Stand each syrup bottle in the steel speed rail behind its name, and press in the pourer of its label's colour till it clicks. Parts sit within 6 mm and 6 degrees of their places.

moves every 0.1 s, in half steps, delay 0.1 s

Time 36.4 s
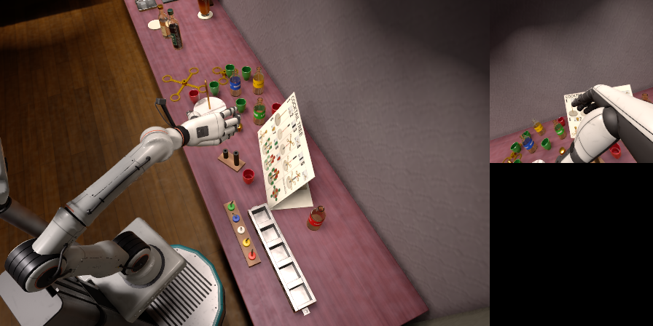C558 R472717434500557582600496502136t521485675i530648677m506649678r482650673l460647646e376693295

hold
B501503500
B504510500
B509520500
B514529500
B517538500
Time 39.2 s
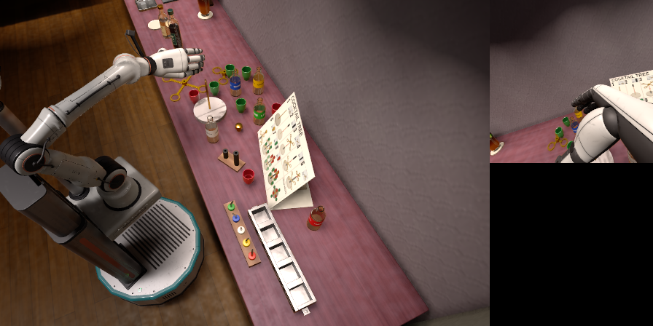C558 R435717514500557582600496502136t521485675i530648677m506649678r482650673l460647646e339693375

R500520500e500522500
R502530498e500532500
R502528498e500530500
R500514500e500518500
hold
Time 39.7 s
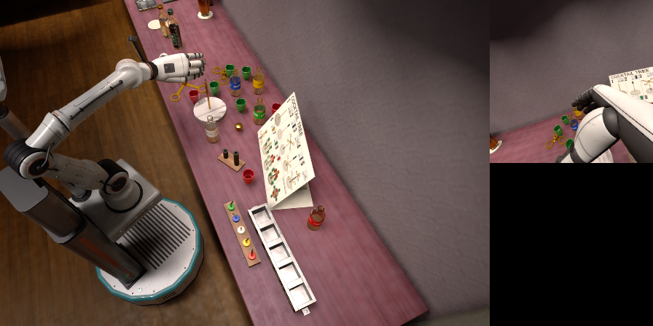C558 R435723514500557582600497502136t521485675i530648677m506649678r482650673l460647646e339699375

hold
hold
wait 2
Ri501500500r500493501l500499500
Ri502500500m501500500r500461498l502479508
Ri503500500m503500500r502417467l507436502
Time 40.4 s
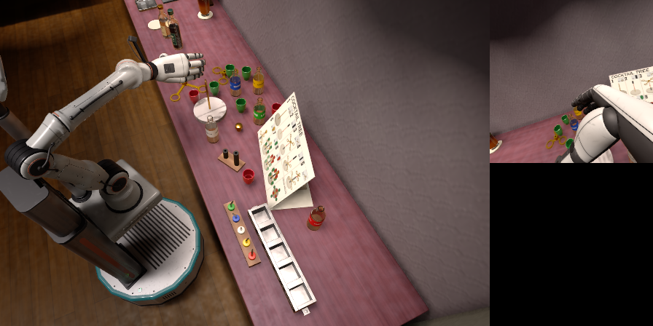C558 R434723514500557582600496502136t521485675i531648677m506649678r482643673l460645647e339700375

Rr503422431l510414467
Rm502500500r502459429l506439435
Rr501492461l502479443
Rr501500489
Rr501500497l501500495
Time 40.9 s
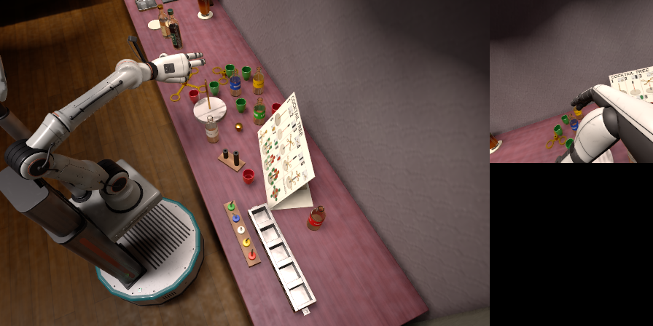C558 R434723514500557582600497502136t521484675i533648677m509649678r485556596l469554589e339700375

R506500500500502500500t500504501i501493501m500496500l501501497
R520498505500508500500t500510501i501487501m500490500
R539498512500514500500t500511501i500487500m500488500
R557498522500522502500t500513500i500489500m500488500
R567502529500530502500t500512500i500488500m500488500
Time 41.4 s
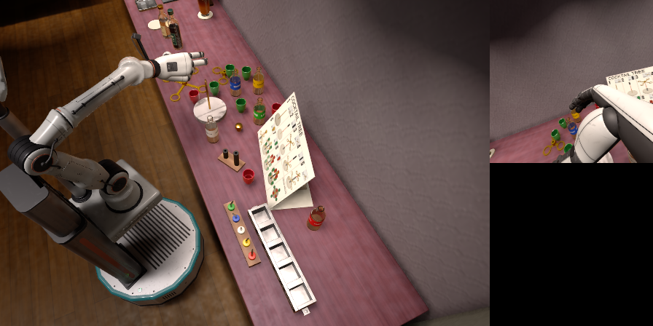C558 R441723516506558582600497495119t522496677i534633678m509638678r486557594l470556585e342698377

R566504537500536500500t500512500i500488500m500488500
R556508542500538500500t500513500i500488500m500488500
R544512546500538500500t500512500i500495500m500488500
R536514551500536500500t500504500i500495500m500495500
R530518555500536500500t500503500m500496500
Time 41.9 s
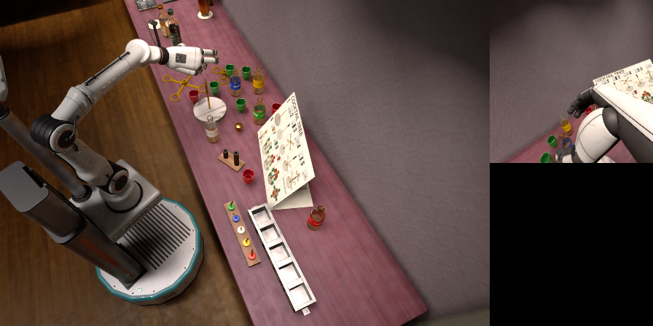C558 R457725527531559575593498463081t522516677i534618678m509618678r486557594l470556585e356692394

R528524559502536500500t500502500r500501499
R528526559502536500500t499500500m500499500
R526526553500536502500t500502500i500499500m500499500
R522522541500536502500t500501500i500501500
R519518531502536500500i500501500
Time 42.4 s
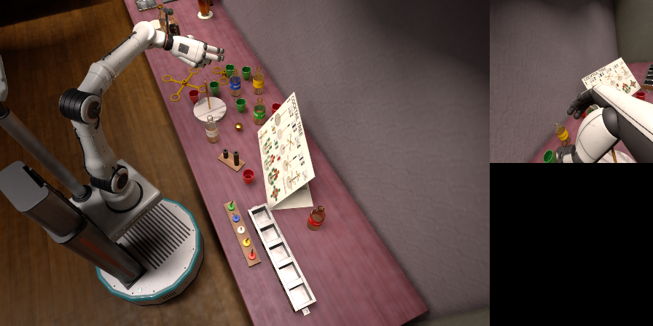C558 R465732541553560560575499434077t521517677i534615678m509616678r486557593l470556585e368693421

R517516521502534500500
R515520517500534500500
R515528513500536500500
R512544512502534500500
R512564508502528500500
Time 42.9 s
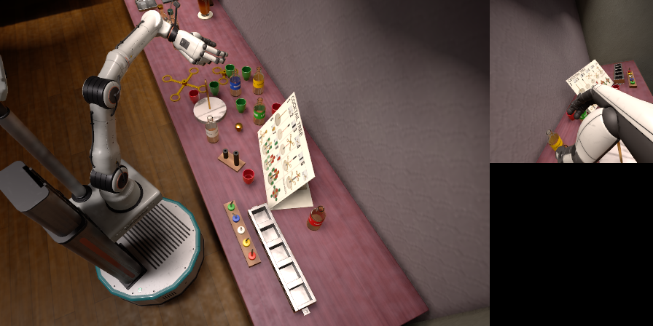C558 R471738546570559539549499413077t521518677i534616678m509616678r486557593l470556585e375703447

R512580504500522500500
R512592502500516500500
R512598502500510500500
R510594502500506500500
R508580502
